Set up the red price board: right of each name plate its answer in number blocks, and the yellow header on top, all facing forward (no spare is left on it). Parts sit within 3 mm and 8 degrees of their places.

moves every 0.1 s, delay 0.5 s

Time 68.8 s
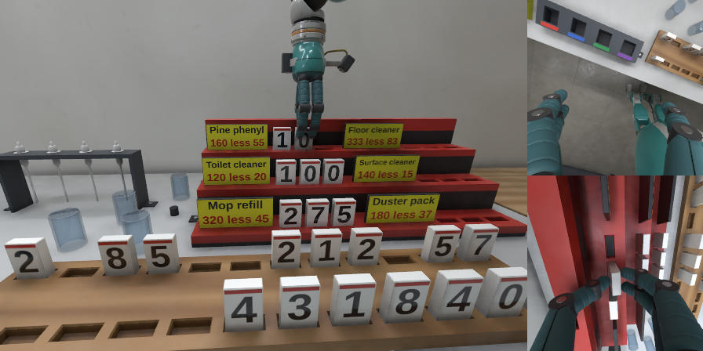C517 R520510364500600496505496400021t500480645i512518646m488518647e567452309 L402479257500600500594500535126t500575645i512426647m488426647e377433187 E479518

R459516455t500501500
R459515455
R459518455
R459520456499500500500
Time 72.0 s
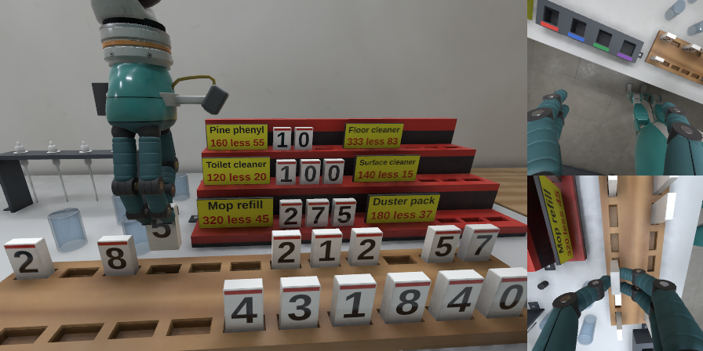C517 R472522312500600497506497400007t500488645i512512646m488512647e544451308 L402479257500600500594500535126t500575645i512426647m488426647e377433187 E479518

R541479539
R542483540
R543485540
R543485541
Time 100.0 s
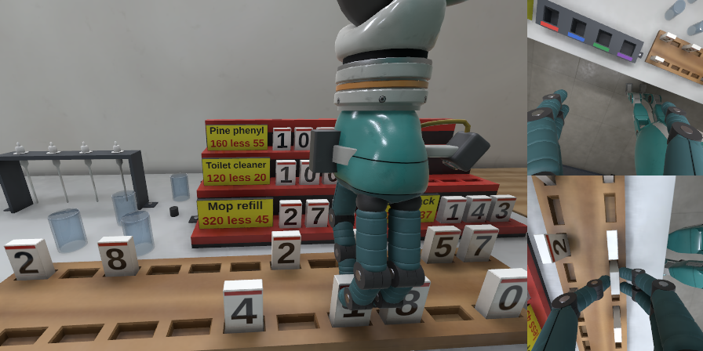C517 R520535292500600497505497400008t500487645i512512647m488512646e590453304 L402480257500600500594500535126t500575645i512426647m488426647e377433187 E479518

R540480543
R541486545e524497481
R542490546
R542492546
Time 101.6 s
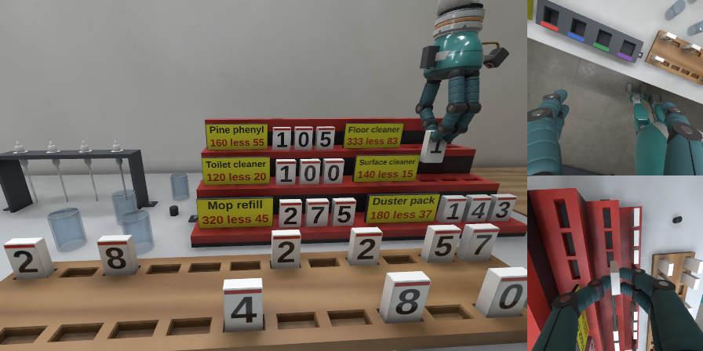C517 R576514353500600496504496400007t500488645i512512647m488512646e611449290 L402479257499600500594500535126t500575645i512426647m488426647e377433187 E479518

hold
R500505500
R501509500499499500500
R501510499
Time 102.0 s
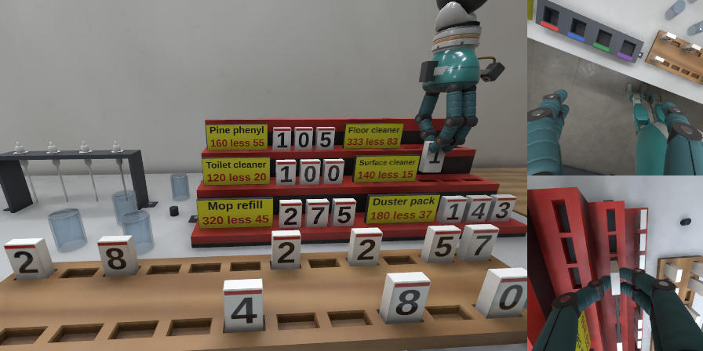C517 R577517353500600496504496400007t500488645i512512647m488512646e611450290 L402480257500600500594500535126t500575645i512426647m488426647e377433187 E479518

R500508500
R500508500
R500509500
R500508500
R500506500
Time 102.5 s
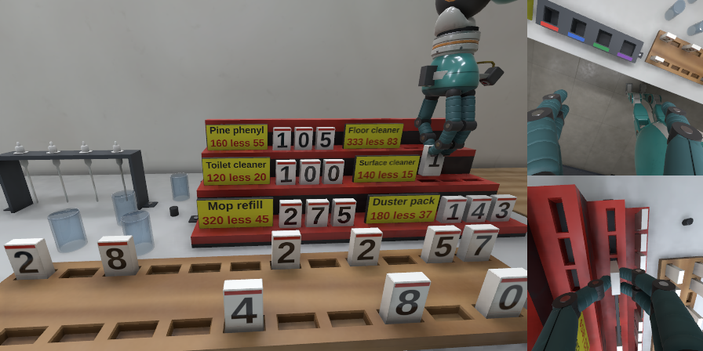C517 R577519353500600496505496400007t500488645i512512647m488512646e611451290 L402480257500600500594500535126t500575645i512426647m488426647e377433187 E479518

R500504500
hold
hold
R500501500t500509496i500492497m500492497
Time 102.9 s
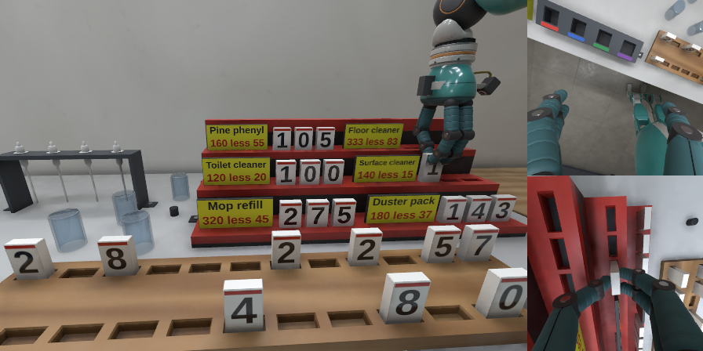C517 R577523353500600495505495400007t500488645i512512647m488512646e611452291 L402480257500600500594500535126t500575645i512426647m488426647e377433187 E479518

Rt500503499i500497499m500497499
R500502499t500499500i500501500m500501500
R500501499t500498500i500502500m500502500
R500497499t500497500i500503500m500503500
R500491498t500496500i500504500m500504500
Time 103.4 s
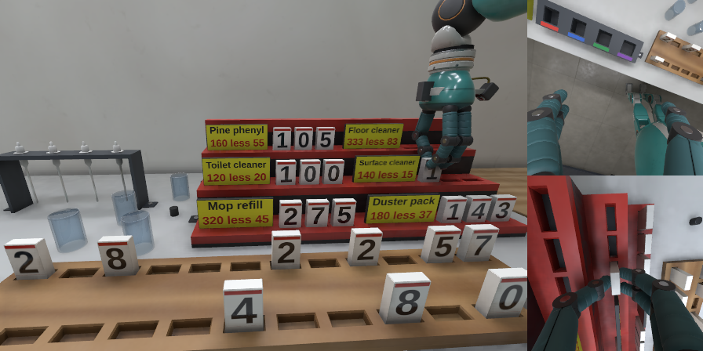C517 R577524353500600496505496400007t500488645i512512647m488512646e611453291 L402480257500600500594500535126t500575645i512426647m488426647e377433187 E479518

R497480496t500493500i500507500m500506500
R491472492
R476477480
R461488467i500501500
R455498461m500501500
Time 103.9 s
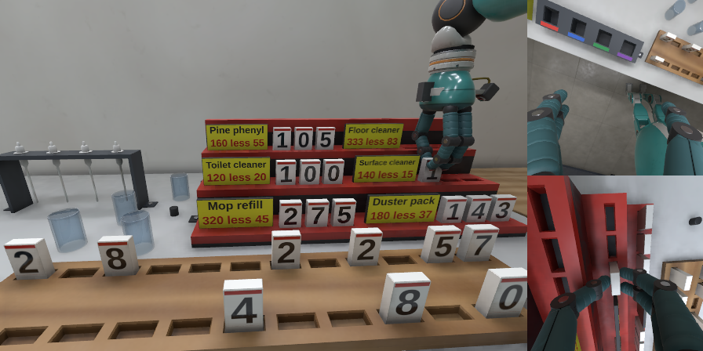C517 R577524352500600495505495400013t500485645i512515647m488515646e611452290 L402480257500600500594500535126t500575645i512426647m488426647e377433187 E479518

R453503460e495493502
R453506459
R453507459500500501500
R454511460
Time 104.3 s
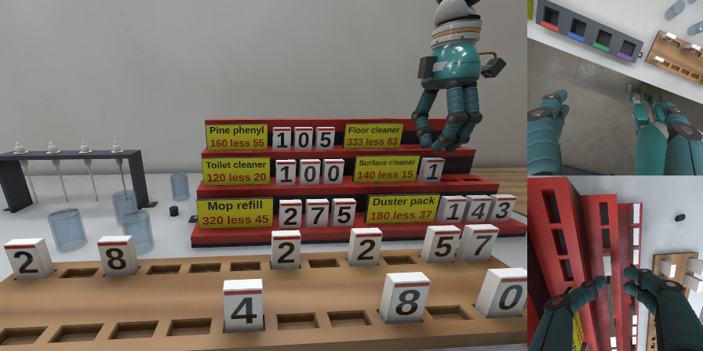C517 R570515346500600496505496400025t500478646i512521647m488520647e613449288 L402479257500600500594500535126t500575645i512426647m488426647e377433187 E479518

R457515462
R467524471
R479531481e484508513
R490529491
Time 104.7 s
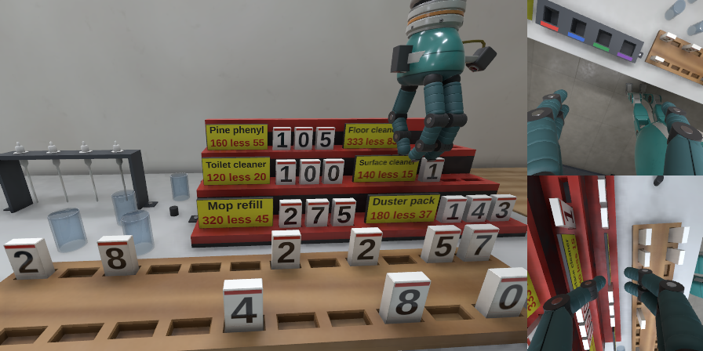C517 R549516328501600496505496400025t500478645i512521647m488520647e609447291 L402479257500600500594500535126t500575645i512426647m488426647e377433187 E479518

R497521497
R500512499
R501505500
hold
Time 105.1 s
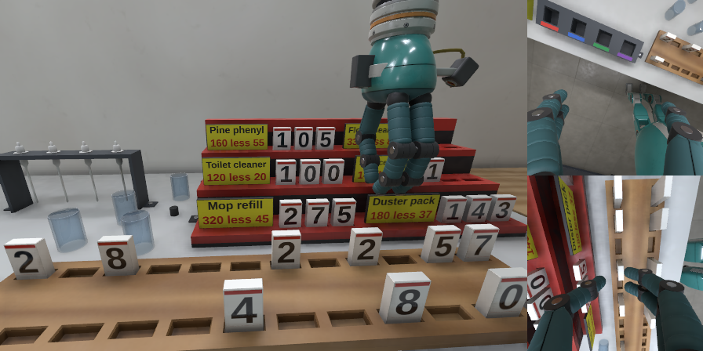C517 R533524314501600497505496400025t500478645i512521647m488520647e601449297 L402479257500600500594500535126t500575645i512426647m488426647e377433187 E479518

hold
hold
R500506500t500505500i500495500m500495500
R501512500501500499500
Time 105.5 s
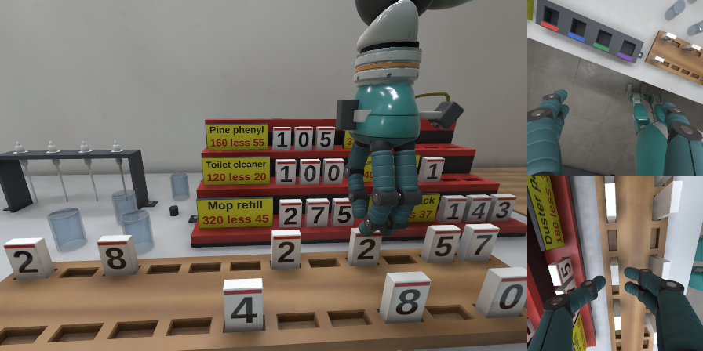C517 R531532313500600496505496400025t500478645i512521647m488520647e600451299 L402479257500600500594500535126t500575645i512426647m488426647e377433187 E479518

R501512499t500505500i500494500m500495500
R500508499t500505500i500494500m500495500
R500504500t500505500i500494500m500495500
R500502500t500505500i500494500m500495500
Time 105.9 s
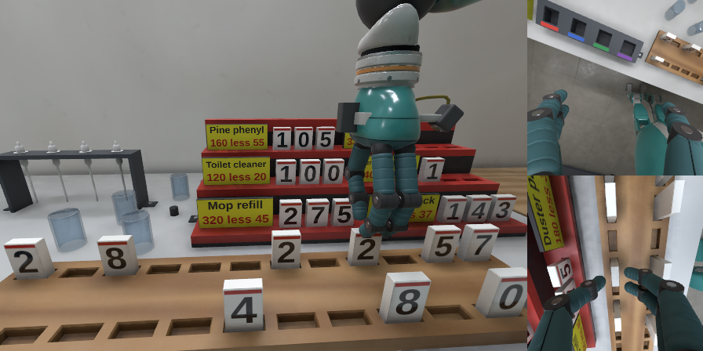C517 R531533313500600496505496400023t500479645i512520647m488520647e600452299 L402479257500600500594500535126t500575645i512426647m488426647e377433187 E479518

R500500500t500500499i500499500m500498500
R500498500t500505498i500496498m500497499
R500488501t500510496i500492496m500493497
R502476502t500514494i500490495m500490495
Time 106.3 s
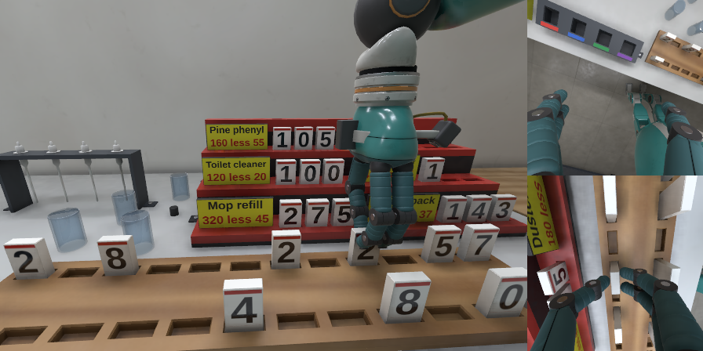C517 R532537313501600497505497400010t500486646i512513647m488513647e599454299 L402479257500600500594500535126t500575645i512426647m488426647e377433187 E479518

R513467510
R526464519i500490496m500491496
R538469528
R545477534e523493480
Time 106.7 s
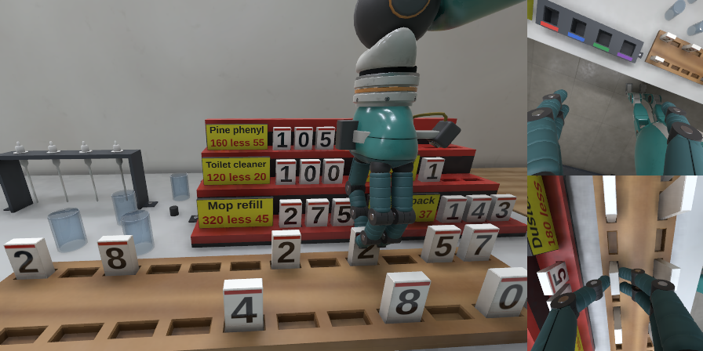C517 R532535313501600497505497400008t500487645i512511647m488512647e600453299 L402479257500600500594500535126t500575645i512426647m488426647e377433187 E479518

R548481536e519494482
R549481536
R549481536
R549481536
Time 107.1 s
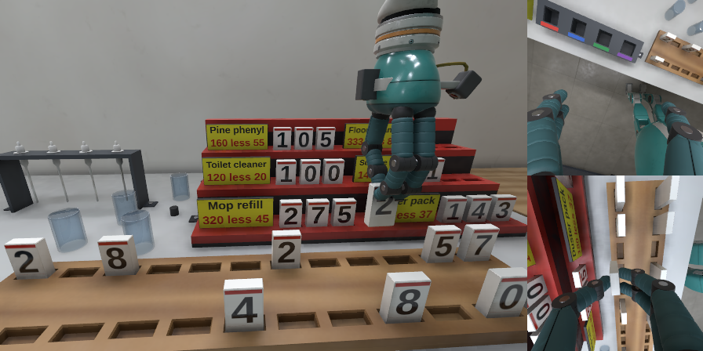C517 R542521320501600497505497400007t500487645i512511646m488512646e608448292 L402479257500600500594500535126t500575645i512426647m488426647e377433187 E479518

R549484537
R547490536
R540504530
R530516522
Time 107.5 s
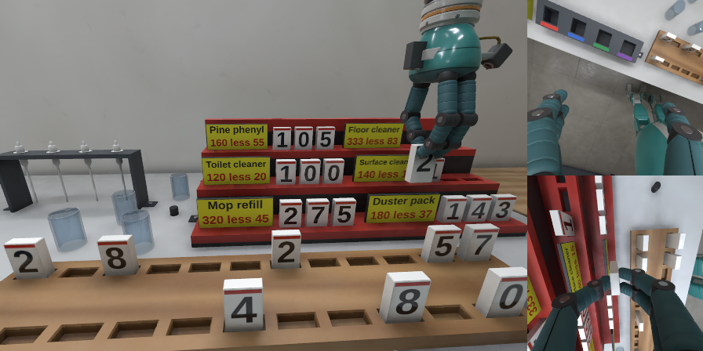C517 R563512336500600497505497400007t500487645i512511646m488512646e615446285 L402479257500600500594500535126t500575645i512426647m488426647e377433187 E479518

R517522512
R506520504
R500512500
R499505500
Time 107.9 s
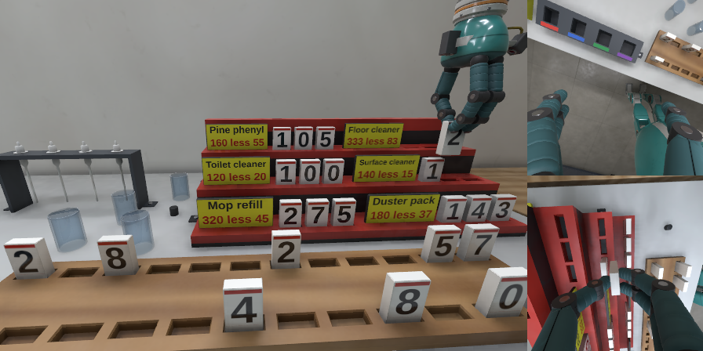C517 R583508350500600496505496400007t500487645i512511646m488512646e615448286 L402479257500600500594500535126t500575645i512426647m488426647e377433187 E479518

Re498496501
R500500500500501500500
hold
hold
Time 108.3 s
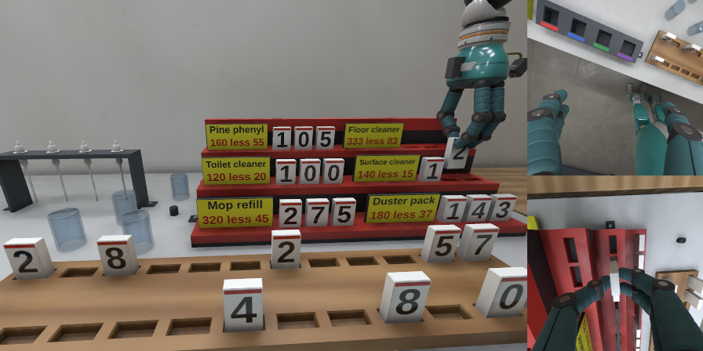C517 R588516353501600497505497400007t500487645i512511646m488512646e615451287 L402479257500600500594500535126t500575645i512426647m488426647e377433187 E479518

R501505500500501501500
R502510499500503503500
R502510499
R501508500
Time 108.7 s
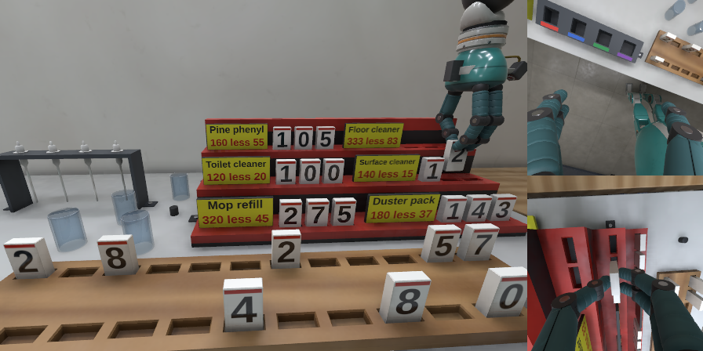C517 R587516353501600497505497400007t500487645i512511646m488512646e615449287 L402479257500600500594500535126t500575645i512426647m488426647e377433187 E479518

R500508500
R500509500
R500508500
R500507500
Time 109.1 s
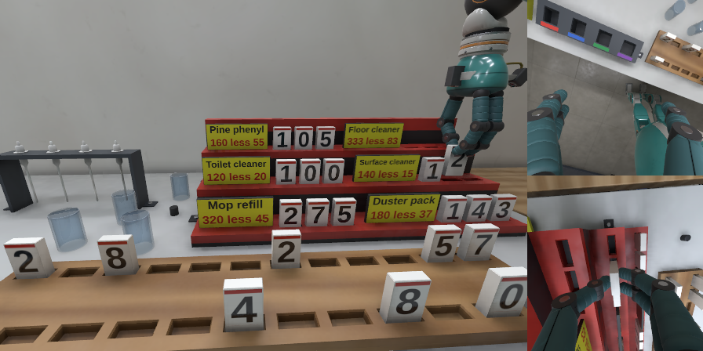C517 R588519353498600497502497400007t500487645i512511646m488512646e615450286 L402479257500600500594500535126t500575645i512426647m488426647e377433187 E479518

hold
hold
hold
R500501500t500506497i500495498m500495498
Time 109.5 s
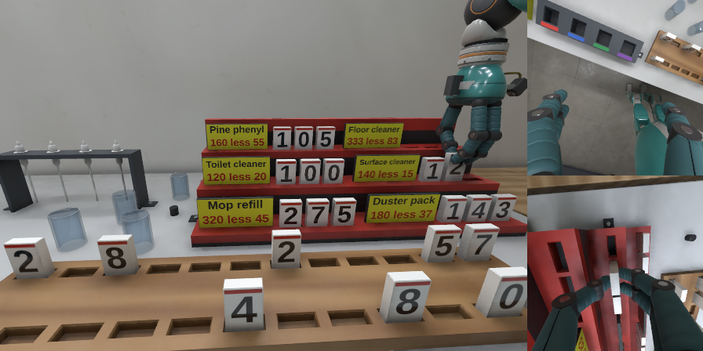C517 R588523353498600497502497400007t500487645i512511646m488512646e615451287 L402479257500600500594500535126t500575645i512426647m488426647e377433187 E479518

Rt500500501i500499500m500499500
R500501499t500499500i500502500m500501500
R500500499t500498500i500503500m500503500
R500497499t500497499i500504500m500504500
R500490498t500493500i500507500m500507500
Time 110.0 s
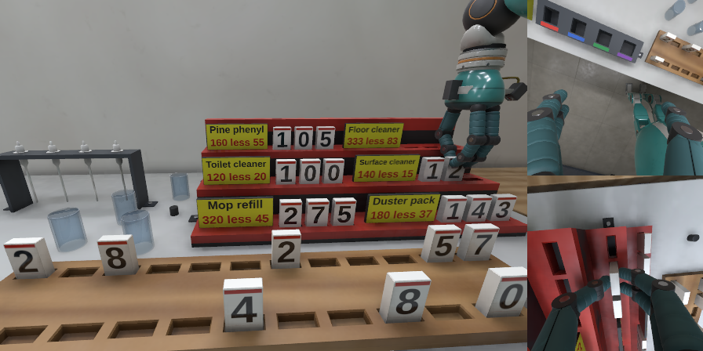C517 R588524353498600497502497400007t500487645i512511646m488512646e615452287 L402479257500600500594500535126t500575645i512426647m488426647e377433187 E479518

R499478495t500494500
R496468489
R490467471i500502500
R485474451
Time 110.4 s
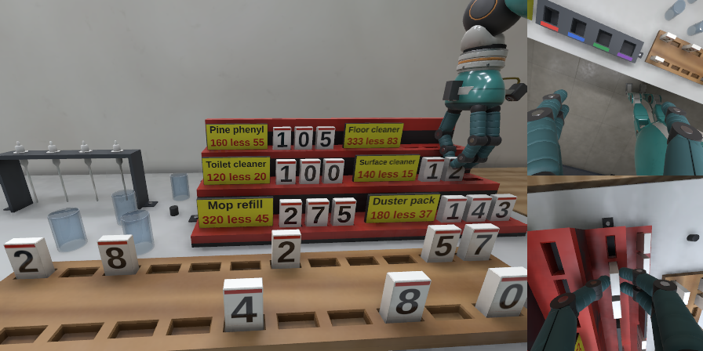C517 R588524353498600497502497400013t500484645i512514647m488515646e616452287 L402479257500600500594500535126t500575645i512426647m488426647e377433187 E479518

R482484440500499499500i500501500
R481494437
R480502437499499500500
R480508437499498500500
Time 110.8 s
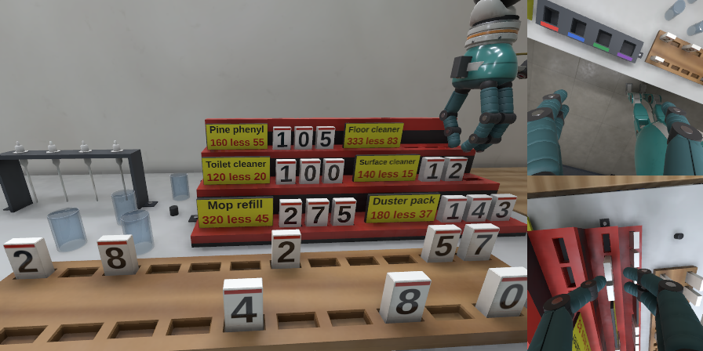C517 R586512346498600497502497400024t500479645i512520647m488520646e619448281 L402479257500600500594500535126t500575645i512426647m488426647e377433187 E479518

R482519440
R484529446498499500500
R488538460
R493542476499500500500
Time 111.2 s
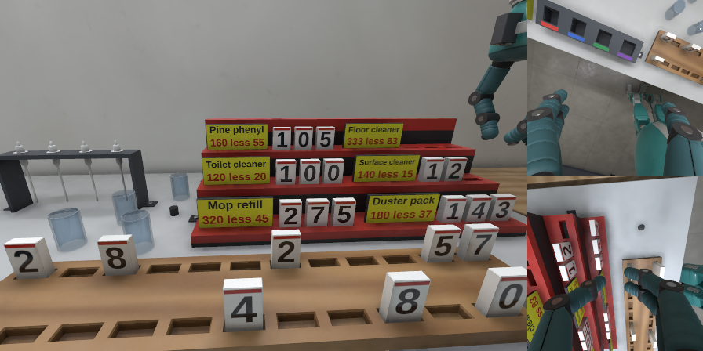C517 R578509320500600498503498400025t500479645i512520647m488520646e628446267 L402479257500600500594500535126t500575645i512426647m488426647e377433187 E479518

R496535488
R498525495
R500513499
R501505500
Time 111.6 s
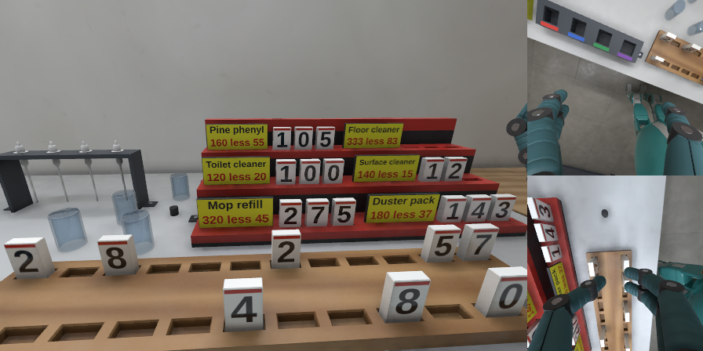C517 R571520298501600497505497400025t500479645i512521647m488520646e632446260 L402479257500600500594500535126t500575645i512426647m488426647e377433188 E479518

R500501501
hold
hold
hold
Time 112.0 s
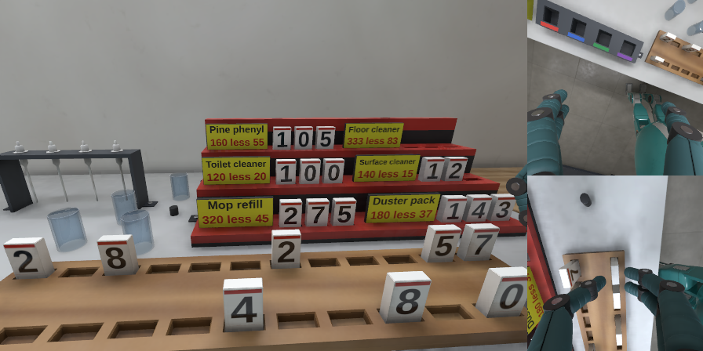C517 R570532295500600497505497400025t500479645i512521647m488520647e631447263 L402479257500600500594500535126t500575645i512426647m488426647e377433187 E479518

R500506499t500504500i500495500m500495500
R499512499500499500500
R499512499t500504500i500495500m500495500
R500508500t500504500i500495500m500495500
R500504500t500504500i500495500m500495500
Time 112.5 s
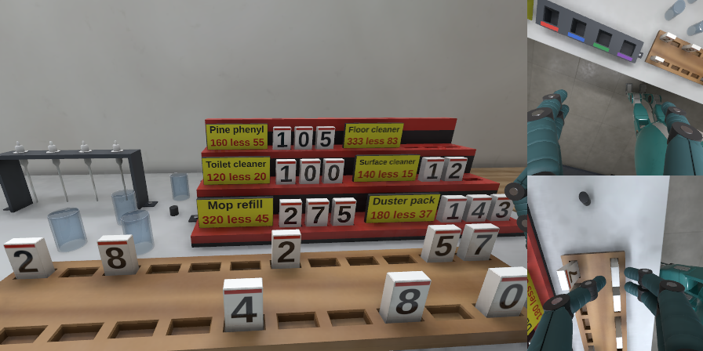C517 R570532295500600497505497400025t500479645i512521647m488520647e631447263 L402479257500600500594500535126t500575645i512426647m488426647e377433187 E479518

R500502500t500504500i500495500m500495500
Rt500504500i500495500m500495500
R500497500t500502499i500498499m500498499
R500488500t500506497i500495497m500495497
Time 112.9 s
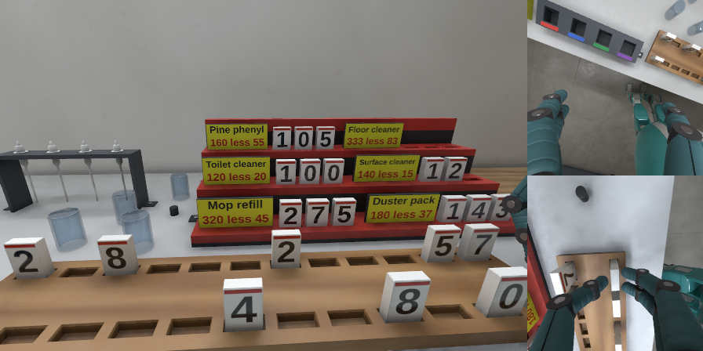C517 R570536294500600497506497400016t500483645i512516647m488515647e630448265 L402479257500600500594500535126t500575645i512426647m488426647e377433187 E479518

R500476501t500511495i500492496m500492496
R501460502t500513494i500491496m500491496
R502448505t500512495
R505444513
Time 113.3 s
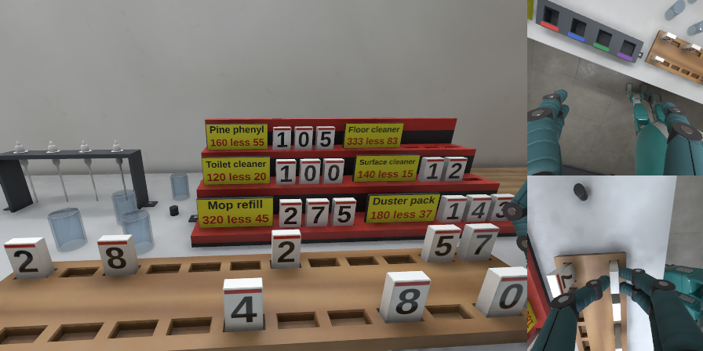C517 R570537295500600497506497400009t500486646i512512647m488512647e630448265 L402479257500600500594500535126t500575645i512426647m488426647e377433187 E479518

R510449524
R518468539
R524487551
R527496557
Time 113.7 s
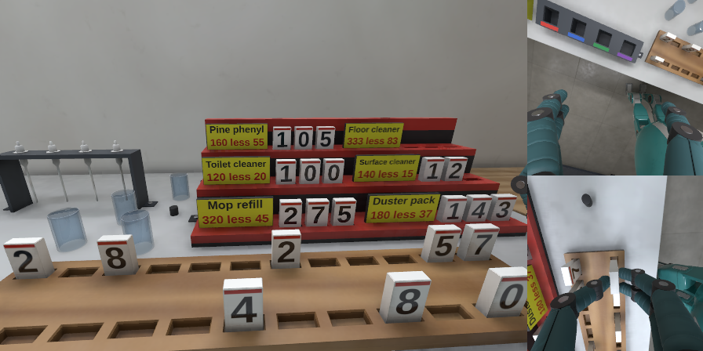C517 R570524295500600497506497400007t500487645i512511646m488511646e632446259 L402479257500600500594500535126t500575645i512426647m488426647e377433187 E479518

R527498558
R527498558e484500527
R527498558
R527498558501501499500
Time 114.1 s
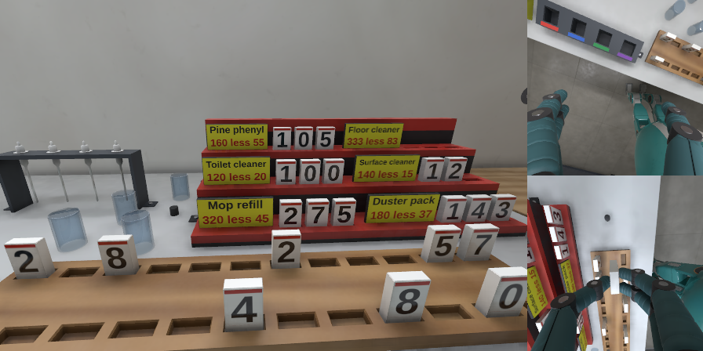C517 R576506308500600497506497400007t500487645i512511646m488511646e631445261 L402479257500600500594500535126t500575645i512426647m488426647e377433187 E479518

R526505553
R519518540
R512531524
R507531511
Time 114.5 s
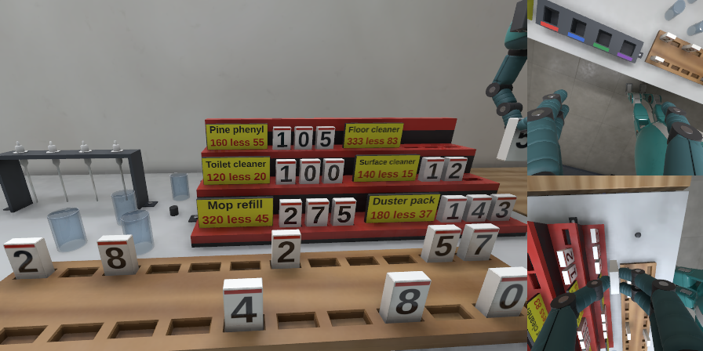C517 R588504333499600496506496400007t500487645i512511646m488511646e625445273 L402479257499600500594500535126t500575645i512426647m488426647e377433187 E479518

R503523504
R500513500
R500505500
R500501500
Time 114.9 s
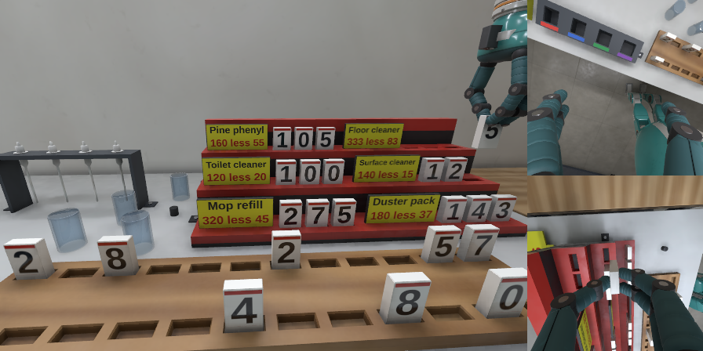C517 R597509352499600495505495400007t500487645i512511646m488511646e617449284 L402480257500600500594500535126t500575645i512426647m488426647e377433187 E479518

hold
hold
hold
R501503499500499500500
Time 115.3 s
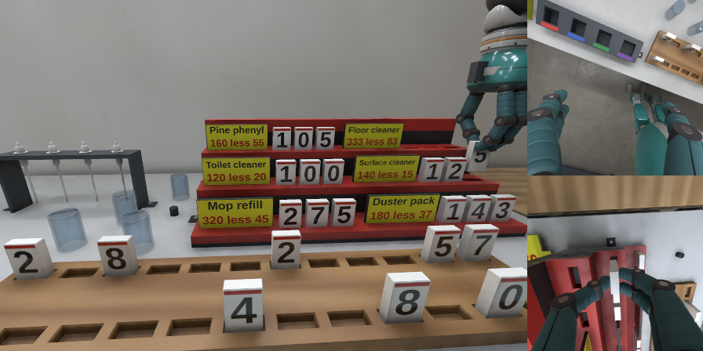C517 R598517354500600496505496400007t500487645i512511646m488511646e617451285 L402479257500600500594500535126t500575645i512426647m488426647e377433187 E479518

R501507499
R501508499
R500508500
R500508500
R500508500
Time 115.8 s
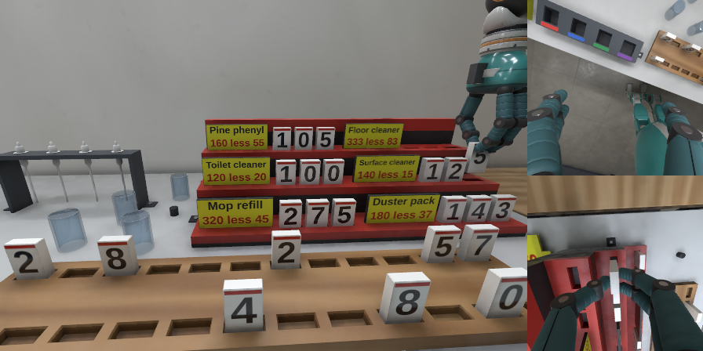C517 R598517354500600496505496400007t500487645i512511646m488511646e617451285 L402479257500600500594500535126t500575645i512426647m488426647e377433187 E479518

R500508500
R500507499
R500504500
hold
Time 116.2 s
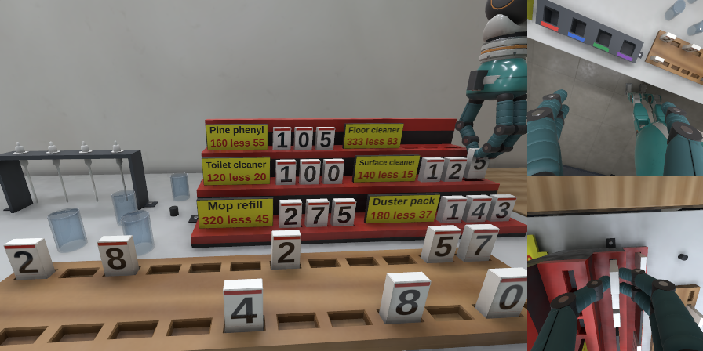C517 R598521354500600496506496400007t500487645i512511646m488511646e617452285 L402480257500600500594500535126t500575645i512426647m488426647e377433187 E479518

R500500500
hold
Rt500508497i500493498m500493498
Rt500503499i500498499m500498499
